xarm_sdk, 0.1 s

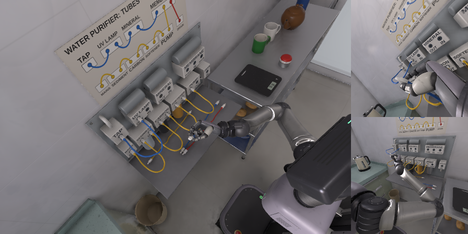R 440 59 1124, 10 99 13, 98 -12 13, 4, tips 13 28 104, 13 50 105, 5 38 53, -8 36 47. Base. Camera 211 270 1786, 43 -31 -85, -75 -65 -15
arm.set_servo_cartesian([440.2, 59.2, 1124.3, 44.2, -79.4, -140.7])
arm.set_gripper_position(41)
arm.move_thumb(13.2, 27.5, 104.0)
arm.move_index(13.1, 49.9, 105.3)
arm.move_middle(5.4, 38.1, 52.7)
arm.move_ring(-8.1, 35.8, 47.1)
base.move(0.0, 0.0, 0.0)

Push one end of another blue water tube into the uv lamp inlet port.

arm.set_servo_cartesian([440.3, 47.6, 1171.4, 31.8, -76.9, -130.7])
arm.set_gripper_position(0)
arm.move_thumb(14.2, 32.7, 103.1)
arm.move_index(14.1, 44.0, 104.1)
arm.move_middle(5.4, 37.2, 53.7)
arm.move_ring(-8.1, 36.0, 47.7)
base.move(-0.1, 0.0, 0.0)
